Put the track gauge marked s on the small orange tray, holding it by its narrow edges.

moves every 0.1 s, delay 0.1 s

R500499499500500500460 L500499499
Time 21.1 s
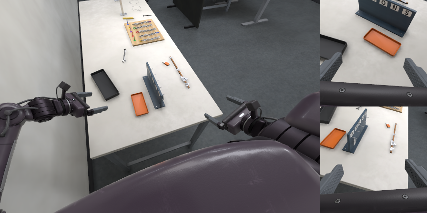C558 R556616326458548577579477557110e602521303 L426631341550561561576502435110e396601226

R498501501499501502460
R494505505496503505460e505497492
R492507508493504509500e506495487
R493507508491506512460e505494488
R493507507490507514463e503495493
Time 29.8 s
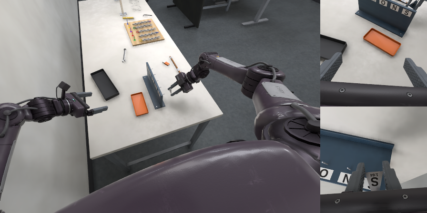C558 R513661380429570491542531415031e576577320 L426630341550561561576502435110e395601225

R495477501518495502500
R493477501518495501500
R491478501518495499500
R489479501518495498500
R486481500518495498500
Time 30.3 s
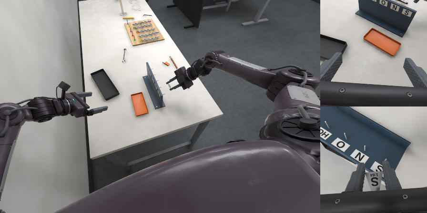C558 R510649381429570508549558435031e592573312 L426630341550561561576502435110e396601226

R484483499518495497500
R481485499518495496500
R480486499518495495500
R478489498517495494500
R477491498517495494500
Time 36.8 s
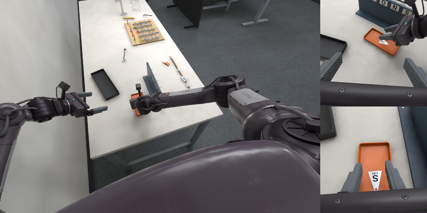C558 R465667372474568568593499536040e557587320 L427630341551561561576502435110e396601226

R504475491
R503486495
R501494498
hold
hold
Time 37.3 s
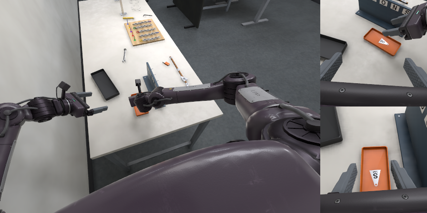C558 R466657369474568568593499536060e563584321 L426630341550561561576502435110e396601226

hold
hold
hold
hold
hold
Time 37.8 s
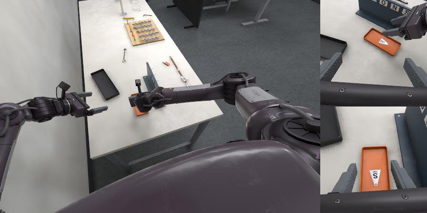C558 R466658369474568568593499536060e563584321 L427630341550561561576502435110e396601226

hold
hold
hold
hold
hold
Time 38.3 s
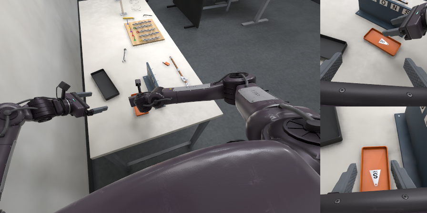C558 R466658369474568568593499536060e563584321 L427630341550561561576502435110e396601226

done
